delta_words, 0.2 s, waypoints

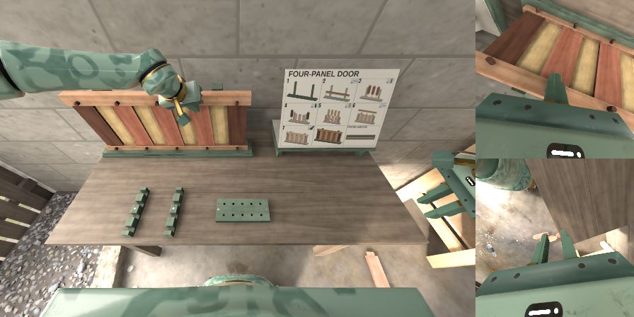R 437 358 144, 0 100 0, 19 0 98, 24. L -143 323 475, 16 80 58, -98 20 0, 0. Base. Head 0 51. Camera 606, 0 78 62, 100 0 0

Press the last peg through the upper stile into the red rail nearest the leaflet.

R away 1 tipaway 0 L left 1 up 1 away 14 tipaway 0 open 1 B500500500 E499499
